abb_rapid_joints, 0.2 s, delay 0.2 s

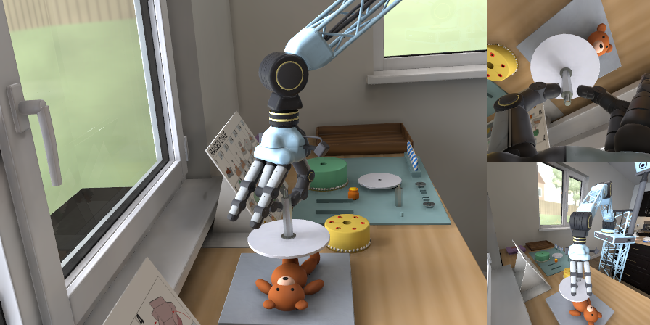R joints -36 54 8 70 -6 54 -32, 699 558 966, 2 5 -100, 23 97 6, 26, tips 0 -26 158, 30 125 157, 0 24 160, -30 124 157. Torso joints 557. Camera 235 1447 1398, 51 -81 -31, -86 -51 -9
MoveAbsJ [-36.4,53.5,7.6,70.1,-5.6,53.9,-32.4], vmax, fine, tool0;
g_MoveTo 26.2;
Set_thumb [0.0,-25.7,157.9];
Set_index [30.3,124.8,156.8];
Set_middle [0.0,23.9,159.7];
Set_ring [-30.3,124.4,157.1];
Set_torso [556.9];

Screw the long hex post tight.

MoveAbsJ [-30.8,55.3,17.5,68.4,-13.6,57.3,-71.8], vmax, fine, tool0;
Set_thumb [0.0,-25.5,157.4];
Set_index [30.3,124.3,157.6];
Set_middle [0.0,23.7,159.8];
Set_ring [-30.3,125.1,156.5];
